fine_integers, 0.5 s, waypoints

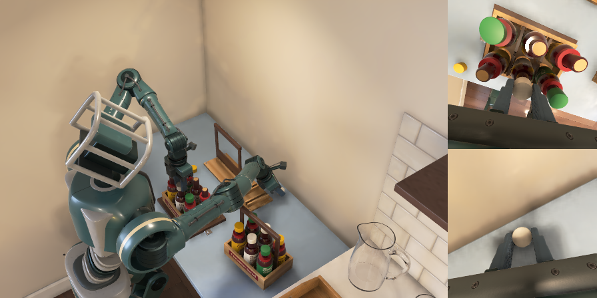R 690 -32 19, 53 -15 -84, -27 -96 0, 31. L 308 91 163, 0 0 -100, 13 -99 0, 30. Base. Camera -226 -1058 1440, 40 63 -66, 84 -55 -2
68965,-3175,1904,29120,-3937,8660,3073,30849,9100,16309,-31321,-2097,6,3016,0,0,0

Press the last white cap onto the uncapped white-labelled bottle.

68963,-3192,1709,29134,-3937,8655,1998,30865,9107,14608,-31330,-2096,-8,2003,-12,11,1
